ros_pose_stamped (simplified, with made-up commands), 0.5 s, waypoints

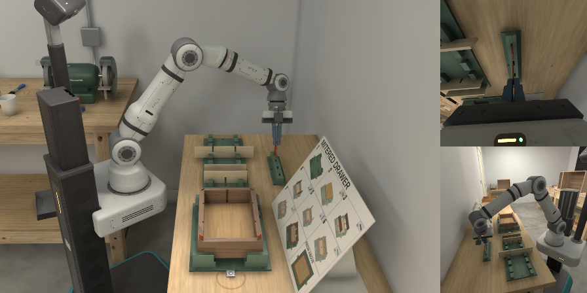R 547 -288 951, -25 -32 -91, 79 -61 0, 3. Camera -509 -1266 1717, 55 68 -48, 78 -62 1
pose: {position: {x: 0.5466, y: -0.2875, z: 0.9510}, orientation: {x: 0.877, y: 0.434, z: -0.187, w: 0.092}}
gripper: {position: 0.0029}

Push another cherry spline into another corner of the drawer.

pose: {position: {x: 0.4598, y: -0.2961, z: 1.0026}, orientation: {x: 0.915, y: 0.349, z: -0.178, w: 0.097}}
gripper: {position: 0.0000}
